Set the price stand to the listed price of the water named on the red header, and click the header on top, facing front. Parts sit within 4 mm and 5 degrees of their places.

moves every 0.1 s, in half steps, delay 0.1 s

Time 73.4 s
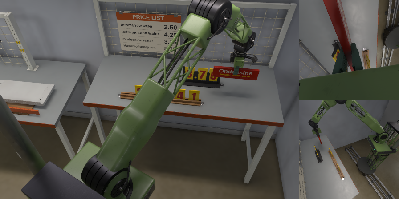C547 R607766538500600500481500402014e547629471

R417498569500498500500
R417500569
R417504569
R418508567
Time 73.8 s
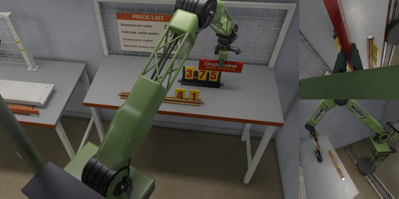C547 R589765553500600500483500402014e536630481

R422512564
R433514555
R456520536
R477520519
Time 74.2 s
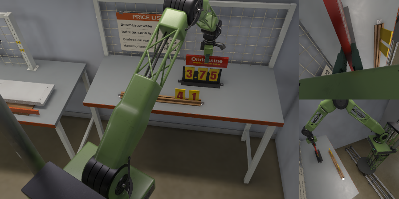C547 R572768567500600499483499402014e526632490

R493518505
R500514502
R502508500
R500502500500498500500
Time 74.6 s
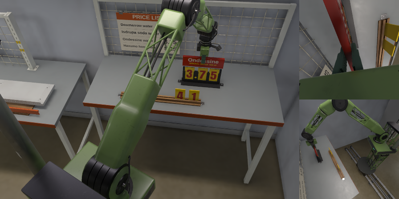C547 R569772570500600500482500402014e525635492

hold
hold
hold
R500504498
R500510498
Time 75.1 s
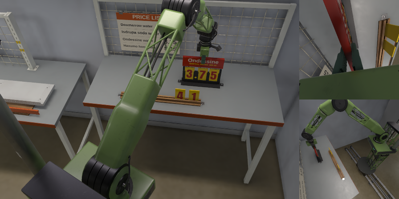C547 R569772570500600500483500401014e525635492

R500512500
R500510500
R500510500
R500510500
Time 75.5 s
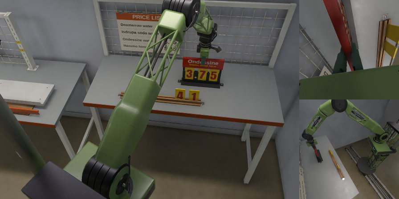C547 R569774569500600500483500401014e525637493

R500510500
R500510500
R500510500
R500510500
